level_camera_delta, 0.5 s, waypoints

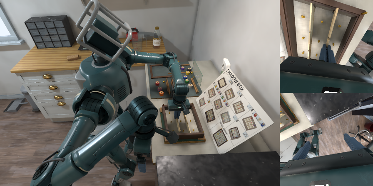R -7 524 285, 0 100 1, -17 1 -99, 110. L 176 753 623, 0 100 0, -100 0 -2, 3. Base. Camera 834, -3 67 74, 100 5 0

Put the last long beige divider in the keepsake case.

R500500500499500500500 L502506500499500500497 B500500500
